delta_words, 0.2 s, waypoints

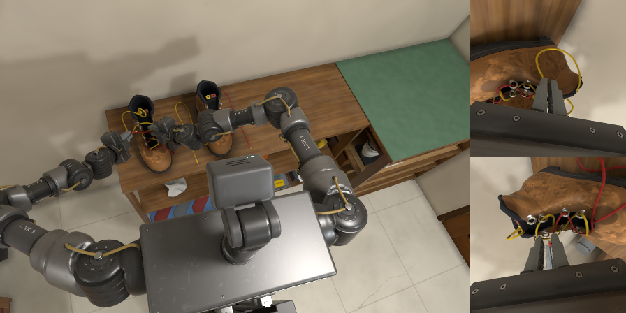R -197 1025 578, -71 57 41, 33 79 -52, 14. L -292 1050 565, 20 54 82, -36 -73 57, 4. Base. Camera 1196, 9 90 43, 99 -10 0

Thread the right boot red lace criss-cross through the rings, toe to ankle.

R left 11 down 2 away 4 tipaway 2 ccw 2 tipleft 1 L right 3 down 2 away 7 tipaway 1 tipright 1 close 4 B500500500
